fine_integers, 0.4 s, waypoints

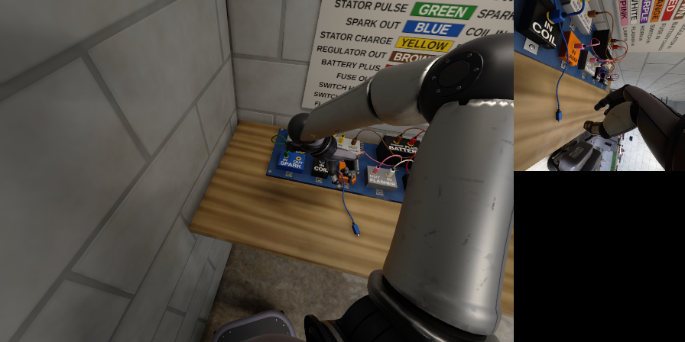R 385 -326 154, -58 -13 -80, 22 -97 0, 14, tips 13 21 104, 13 59 106, 5 36 62, -9 34 55. Base. Head -14 52. Camera 124 -20 616, 60 -15 -78, -25 -97 0
38538,-32566,15363,29015,3288,-9626,1404,1268,2081,10446,1281,5868,10556,545,3621,6238,-852,3377,5544,0,0,0,-2477,8990

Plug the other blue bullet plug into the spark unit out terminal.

30890,-37240,6142,30455,-2107,-9021,1400,1290,2034,10443,1190,5932,10544,542,3625,6252,-853,3376,5554,-15,-13,-1,-2475,8990
